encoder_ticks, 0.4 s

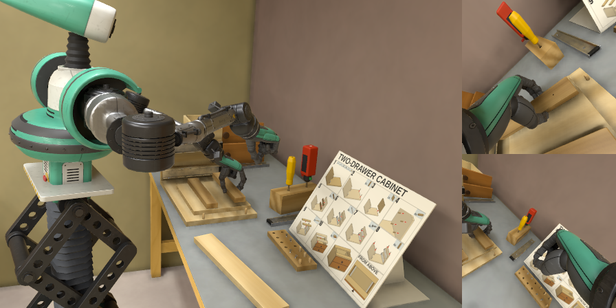R joints 90 98 -87 132 73 -39 34, 441 -283 267, 22 21 -95, 95 17 26, 0, tips 14 40 124, 17 51 125, 6 44 68, -10 41 61, -21 41 55. L joints 71 22 -92 90 31 -66 69, 530 -17 63, 6 6 -100, -98 21 -4, 34, tips 16 -21 124, 24 -70 125, 7 -71 125, -10 -43 56, -22 -41 51. Torso joints 320. Base. Camera -279 -1230 646, 52 80 -30, 84 -54 5
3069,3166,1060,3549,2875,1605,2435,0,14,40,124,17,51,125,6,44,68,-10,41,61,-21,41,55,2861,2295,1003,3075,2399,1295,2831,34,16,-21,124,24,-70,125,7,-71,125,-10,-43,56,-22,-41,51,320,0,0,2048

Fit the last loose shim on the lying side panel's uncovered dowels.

3070,3165,1061,3549,2876,1605,2434,0,15,42,123,18,48,124,6,44,68,-10,41,61,-21,41,55,2859,2293,1002,3073,2398,1295,2831,35,16,-20,124,24,-71,125,7,-72,125,-10,-43,56,-21,-41,51,320,0,0,2048
